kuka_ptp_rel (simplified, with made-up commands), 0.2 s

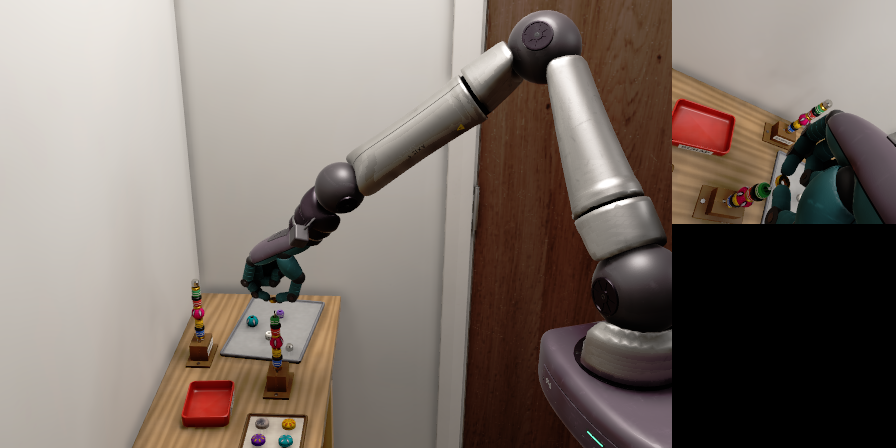R joints 83 44 49 101 110 -21 -138, 461 -377 163, 0 0 -100, 83 -56 0, 3, tips 18 33 106, 18 58 108, 6 43 69, -10 41 61, -21 40 55. Torso joints 769. Base. Camera 655 788 829, -23 -88 -41, -97 26 -2

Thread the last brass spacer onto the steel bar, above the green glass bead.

PTP_REL {A1 -0.24, A2 0.02, A3 -0.25, A4 0.05, A5 -0.29, A6 0.15, A7 0.39}
GRIP(0.4)
